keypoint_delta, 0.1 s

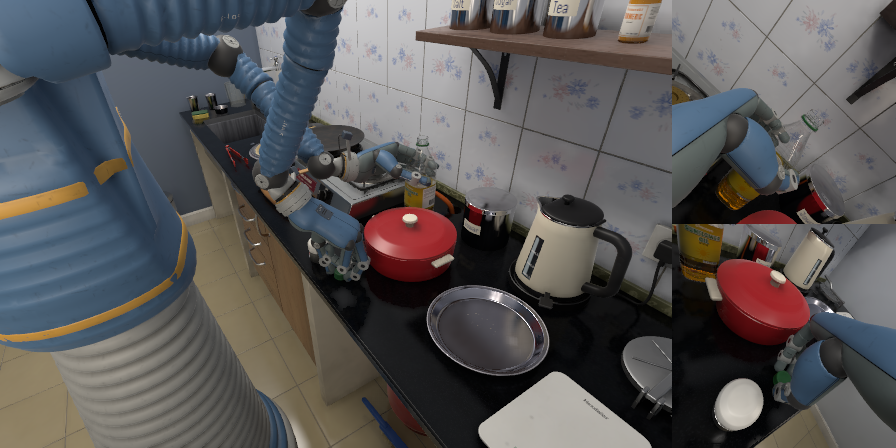R -34 646 762, 0 100 0, 95 0 -31, 25, tips 27 47 198, 42 97 200, 10 99 199, -18 68 91. L 233 508 1011, 88 29 -38, -40 0 -92, 63, tips 27 -26 198, 37 -112 199, 7 -117 199, -22 -125 193. Camera 672, -4 55 83, 100 7 0

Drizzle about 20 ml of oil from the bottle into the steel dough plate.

R501468500514501496486501505t502523493i498490496m500489496r500500500 L499493500506500514494500486t501478497i500512498m500507498r500502500
